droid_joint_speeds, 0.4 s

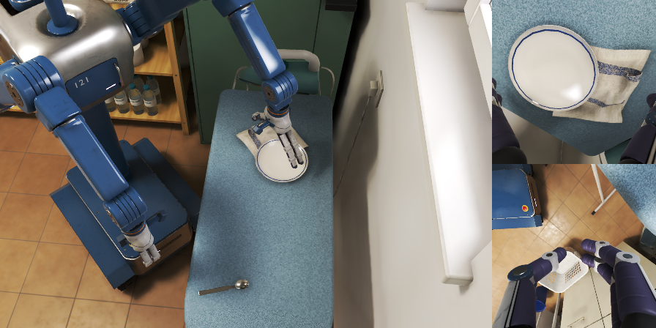R joints 133 -10 80 9 -52 2, 617 -153 932, 0 0 -100, 100 0 0, 20, tips 0 -19 145, 12 18 146, -12 18 147. L joints 141 18 91 -19 -49 -3, 571 334 939, 0 0 -100, -100 6 0, 126, tips 0 102 126, 12 -102 129, -12 -102 129. Torso joints 687. Camera 1171 -270 2063, -44 36 -82, 64 77 0

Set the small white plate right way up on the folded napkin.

[0.00, 0.00, 0.00, 0.00, 0.00, 0.00, 0.84, 0.000, 0.000, 0.000, 0.000, 0.000, 0.000, 0.000, 0.000, 0.000, -0.02, -0.02, -0.07, 0.05, -0.04, -1.22, 0.00, 0.000, 0.000, 0.000, 0.000, 0.000, 0.000, 0.000, 0.000, 0.000, 0.000]
